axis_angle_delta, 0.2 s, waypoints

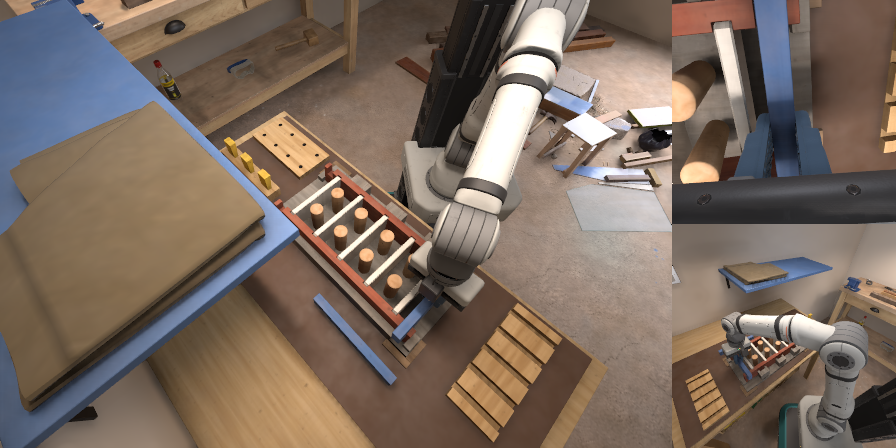R 505 -197 100, 8 7 -99, 74 67 11, 17. Base. Camera 671 -382 683, -49 0 -87, 2 100 -1

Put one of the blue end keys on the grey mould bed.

position: -0.2 -0.1 -0.2; rotation: -0.89 -0.38 -0.23 0.1; gripper: 0.0
base: 0.0 0.0 0.0
